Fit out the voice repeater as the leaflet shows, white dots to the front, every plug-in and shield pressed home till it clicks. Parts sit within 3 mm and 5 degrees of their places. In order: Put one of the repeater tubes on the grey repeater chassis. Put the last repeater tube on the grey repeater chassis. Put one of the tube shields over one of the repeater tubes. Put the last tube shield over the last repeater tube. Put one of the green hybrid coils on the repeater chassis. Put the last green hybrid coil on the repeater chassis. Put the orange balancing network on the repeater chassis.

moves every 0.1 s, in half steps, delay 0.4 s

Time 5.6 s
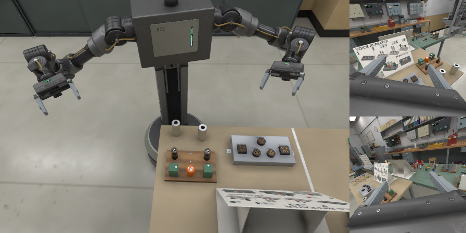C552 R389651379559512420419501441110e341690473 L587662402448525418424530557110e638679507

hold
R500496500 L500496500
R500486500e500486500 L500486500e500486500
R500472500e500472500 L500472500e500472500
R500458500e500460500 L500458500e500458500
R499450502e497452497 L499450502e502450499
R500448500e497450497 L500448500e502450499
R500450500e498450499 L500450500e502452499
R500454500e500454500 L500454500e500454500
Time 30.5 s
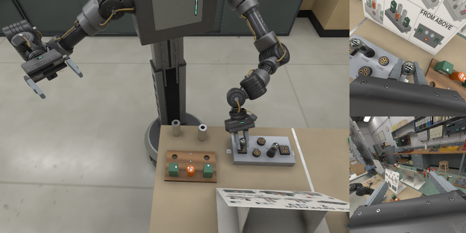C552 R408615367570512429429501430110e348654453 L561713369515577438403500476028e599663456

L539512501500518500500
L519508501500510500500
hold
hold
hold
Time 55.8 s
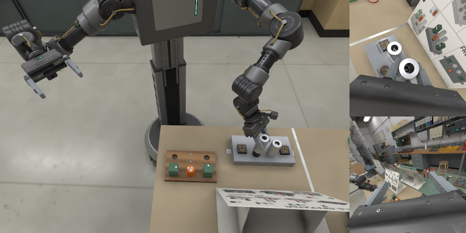C552 R408615367569512429428501430110e348654453 L582711371545579458432500427040e587615427

L499516502
L500514500
L500508500
hold
hold
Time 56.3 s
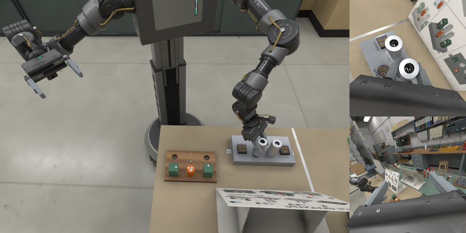C552 R408615367569512429428501430110e348654453 L582718371545579458432500427040e587621428

hold
L503508499
L503516499
L503520497
L503524497
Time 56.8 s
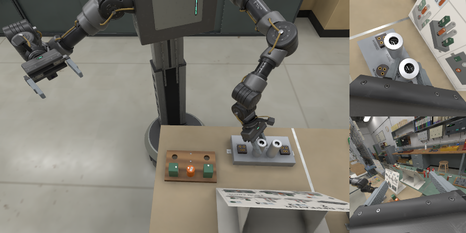C552 R408615367569512429428501430110e348654453 L582720371545579458432500427040e587623428

hold
hold
hold
L503512499
L500504500
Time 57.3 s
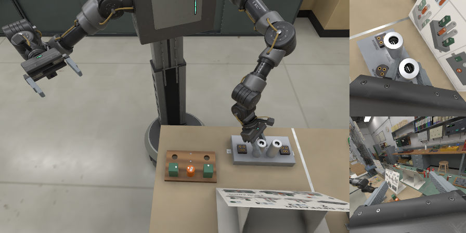C552 R408615368570511429429501430110e348654453 L582720371546578458432500426041e586624428

L500498500
L497494501
hold
hold
L497494501500500500510
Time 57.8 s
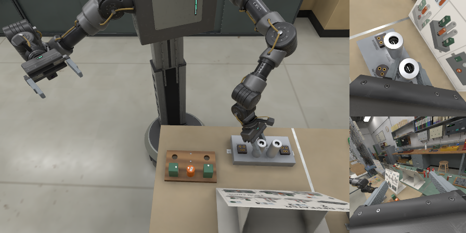C552 R408615367569512429428501430110e348654453 L582720371546578458432500426040e587624428

hold
hold
hold
hold
hold
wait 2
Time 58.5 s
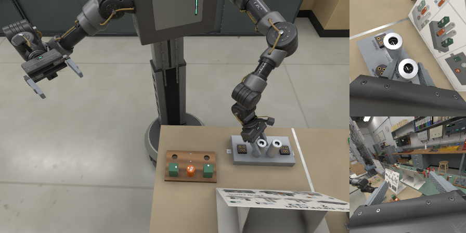C552 R408615367569512429428501430110e348654453 L582720371545578458432500426050e587623428

L488480512
L474458521500502500500
L457444525500510500500
L441446523499518497500
L423464507499528497500
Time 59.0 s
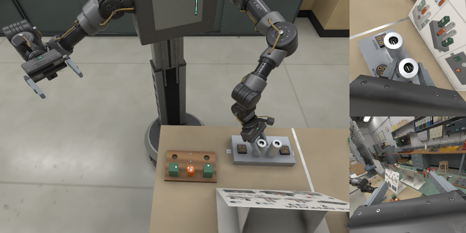C552 R408615367569512429428501430110e348654453 L582720371545579458432500426050e587623428

L412488491499536497500e469486485
L411508480498540499500e469494487
L409516473498542499511
L412520472496540498500
L412522472496540498500
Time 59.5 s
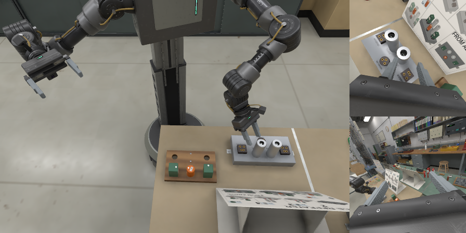C552 R408615367570512429429501430110e348654453 L570709376541578452424500435050e586616426

L413524470496540500500
L414524468497542501500e483524499
L414526466497542501500e487530501
L420526469497540501500e486536503
L432522471497534501500e484532502
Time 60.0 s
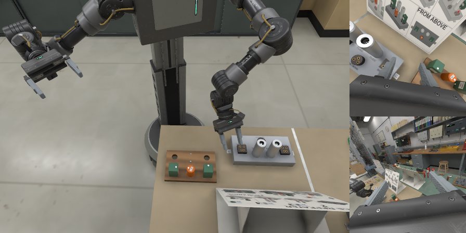C552 R408615367569512429428501430110e348654453 L549712370525577441408500462061e577617424

L448516478497526501500e492524503
L470510488497516501500e497516503
hold
hold
hold
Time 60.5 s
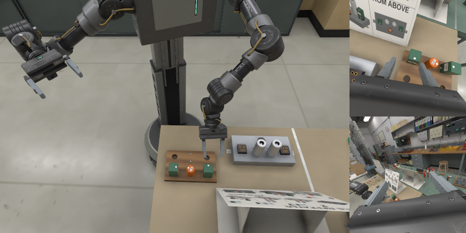C552 R408615367569512429428501430110e348654453 L526719361502575434400500498061e572624423

hold
L500512489
L500526478e491530505
L498540469e485546509
L500546463e475550509
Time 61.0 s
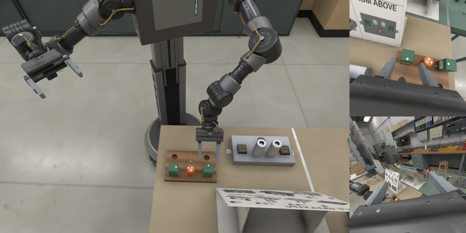C552 R408615367569512429428501430110e348654453 L523720360497574433400500505061e572626424

L498544462
L499536467
L497526477
L500516485e486524507
L500510494
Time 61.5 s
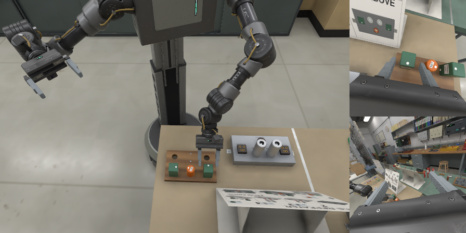C552 R408615367569512429428501430110e348654453 L523727354497575433400500505061e568634425

hold
hold
L500498500500500500460
L500498500500500500460
L500500500500500500460
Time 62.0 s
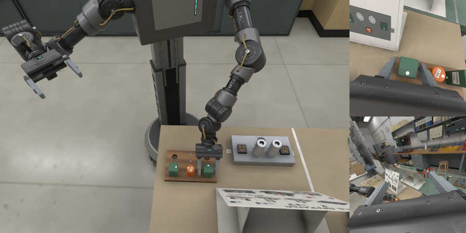C552 R408615367569512429428501430110e348654453 L522733348497575433400500505061e563641427

L500500500500500500460
L500500500500500500460
hold
hold
hold
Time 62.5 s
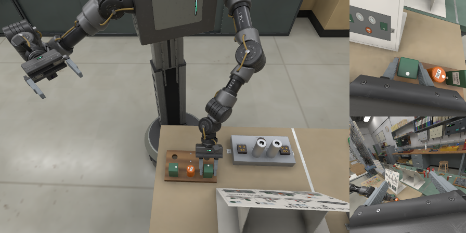C552 R408615367569512429428501430110e348654453 L522733348497574433400500505040e563641427

R499518482505504504460 L500482500
R500540463510510508460 L502460501
R513566453514516512460 L509428499
R530586454517522516472 L516406504
R545596465519524517500 L530396506
R557600474522524516500 L543394511
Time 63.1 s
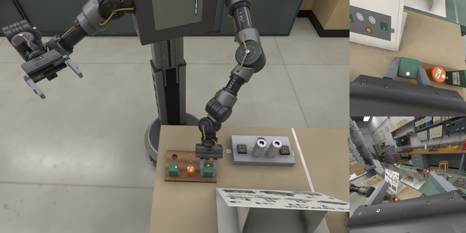C552 R408616366569513429428501431105e348653453 L522733348497575433400500505040e563640426

R564596486522524514500 L557404515
R567596491522524514500 L568408518
R569596496522524514500e523478419 L580420521e579430523
R571596502525524513500e545486398 L590430523e583436530
R571594506526524511500e571498382 L598440526e585446540
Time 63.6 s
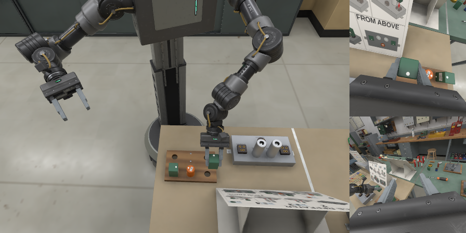C552 R416638355553533422417501444062e348651447 L527711350497574433400500505040e576624424

R571588506524522510500e591500376 L598450526e583456546
R560570506520518509500e578476385 L584464522
R546552504517514507500e554440401 L564476518
R533544505516512504500e541422417 L550484515
R529546508514510504500e545416423 L546484515
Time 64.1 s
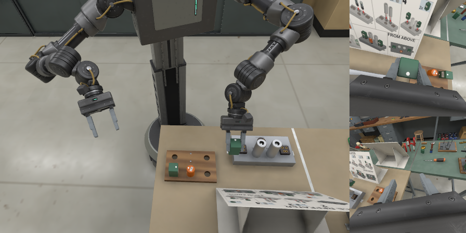C552 R433662354532554422407501463062e357648426 L547692355497574433400500505040e597608431

R533548509516510504500e559416423 L549484516
R538550507516512504500e576420423 L558486516
R541550506516514504500e590432429 L565488516
R544556508517514505500e599452440 L570492519
R556570511523518503500e618470447 L585494525
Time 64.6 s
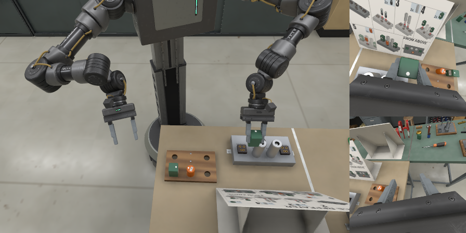C552 R446676355519565427403501476062e372635402 L564685360497575433400500505040e610602440

R565584510527522503500e630478453 L599498528
R568584509527522503500e628482465 L609506530
R562572508523518503500e608484476 L609518530
R548558505519514501500e583488487 L604534531
R530540502513510501500e551498493 L585552525
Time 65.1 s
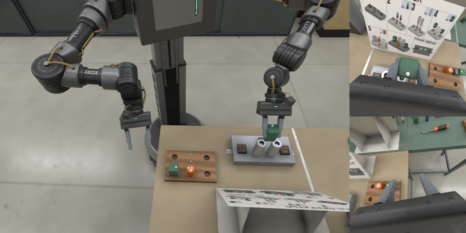C552 R457690356508576435401501488062e395621386 L581683364497575433400500505040e621600451

R513520501507506499500e520504498 L556576517
L528594510
L509598504
L501590503
L497572501e487562495
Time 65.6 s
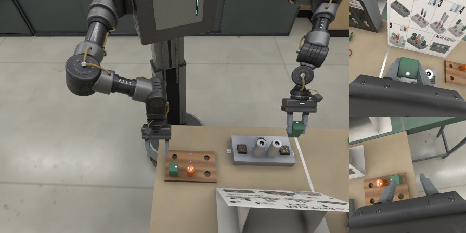C552 R471707357498586449400499503062e420618380 L607690371496575433400500505040e632604466

L498552504
L497522501
hold
hold
hold
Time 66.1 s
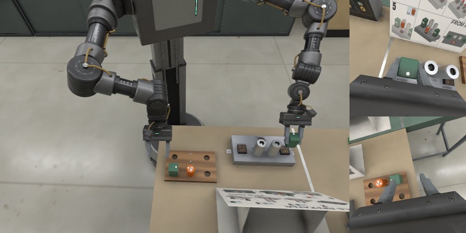C552 R471708357498587450400500504062e420618380 L611713372497575434400500505040e630620464

L499508502
L499518502
L499522502
L500518500
L500516500
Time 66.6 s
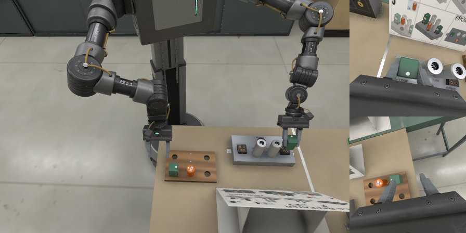C552 R471708358498587450400500504062e420618380 L611716372497574433400500505040e630623464

L497512501
L499510502
L499510502
hold
hold
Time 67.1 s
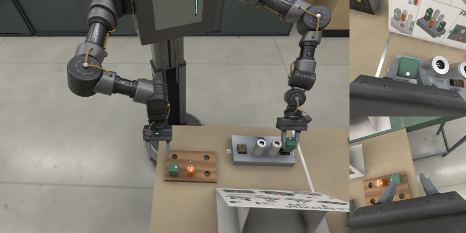C552 R471708358498587450400500504062e420618380 L611721372497574433400500505040e628627464

hold
hold
hold
hold
hold
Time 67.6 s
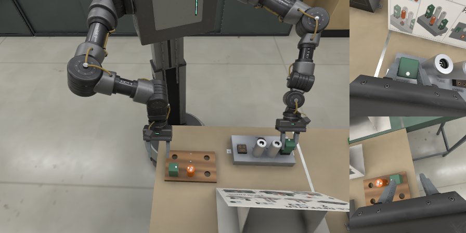C552 R471708358498587450400500504062e420618380 L611723372497575433400500505040e628628463

hold
L498506499
L499514497
L498518495
L498524495
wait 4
